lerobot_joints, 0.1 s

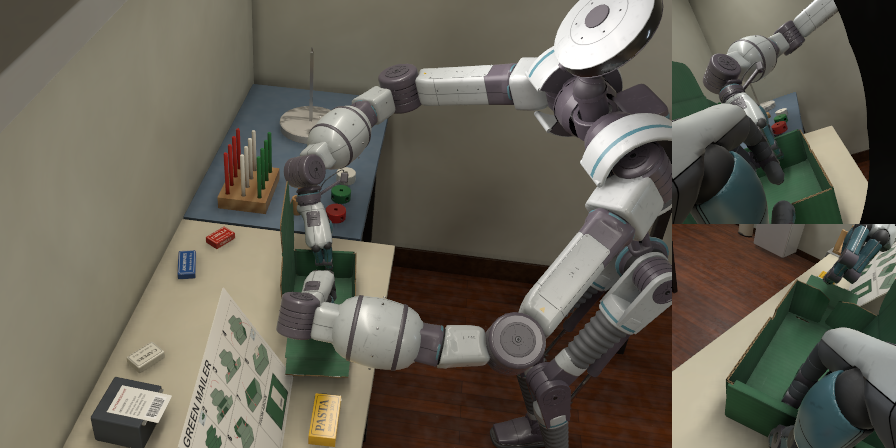R joints 93 40 -82 88 104 -62 -38, 698 -82 849, -22 -2 -98, 16 98 -6, 0, tips 21 43 153, 25 68 151, 9 57 76. L joints 78 34 -48 67 117 -94 -71, 730 154 911, -31 -33 -89, 13 91 -39, 10, tips 24 -37 133, 26 -79 135, 9 -55 87. Torso joints 466. Base. Camera 1009 1578 2243, -16 -79 -60, -99 17 3
{"right_j1.pos": 92.9, "right_j2.pos": 40.3, "right_j3.pos": -82.3, "right_j4.pos": 87.9, "right_j5.pos": 104.0, "right_j6.pos": -61.9, "right_j7.pos": -38.1, "right_grip.pos": 0, "right_thumb_x.pos": 21.3, "right_thumb_y.pos": 42.8, "right_thumb_z.pos": 152.8, "right_index_x.pos": 25.1, "right_index_y.pos": 68.3, "right_index_z.pos": 151.1, "right_middle_x.pos": 9.1, "right_middle_y.pos": 56.8, "right_middle_z.pos": 75.6, "left_j1.pos": 78.0, "left_j2.pos": 33.7, "left_j3.pos": -47.6, "left_j4.pos": 67.0, "left_j5.pos": 116.6, "left_j6.pos": -93.5, "left_j7.pos": -70.5, "left_grip.pos": 9, "left_thumb_x.pos": 24.2, "left_thumb_y.pos": -36.5, "left_thumb_z.pos": 133.3, "left_index_x.pos": 26.0, "left_index_y.pos": -79.1, "left_index_z.pos": 135.4, "left_middle_x.pos": 8.8, "left_middle_y.pos": -55.2, "left_middle_z.pos": 87.2, "t1.pos": 466.2, "forward.pos": 0.0, "left.pos": 0.0, "turn_left.pos": 0.0}

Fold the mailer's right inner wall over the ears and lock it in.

{"right_j1.pos": 92.1, "right_j2.pos": 41.1, "right_j3.pos": -81.9, "right_j4.pos": 88.1, "right_j5.pos": 104.7, "right_j6.pos": -61.9, "right_j7.pos": -38.8, "right_grip.pos": 0, "right_thumb_x.pos": 23.3, "right_thumb_y.pos": 60.8, "right_thumb_z.pos": 147.8, "right_index_x.pos": 26.1, "right_index_y.pos": 63.3, "right_index_z.pos": 150.1, "right_middle_x.pos": 8.9, "right_middle_y.pos": 55.6, "right_middle_z.pos": 79.1, "left_j1.pos": 77.6, "left_j2.pos": 37.8, "left_j3.pos": -46.7, "left_j4.pos": 73.4, "left_j5.pos": 113.1, "left_j6.pos": -90.3, "left_j7.pos": -70.6, "left_grip.pos": 7, "left_thumb_x.pos": 24.7, "left_thumb_y.pos": -38.3, "left_thumb_z.pos": 133.1, "left_index_x.pos": 26.1, "left_index_y.pos": -78.9, "left_index_z.pos": 135.1, "left_middle_x.pos": 8.0, "left_middle_y.pos": -54.0, "left_middle_z.pos": 91.4, "t1.pos": 465.9, "forward.pos": 0.0, "left.pos": 0.1, "turn_left.pos": 0.0}
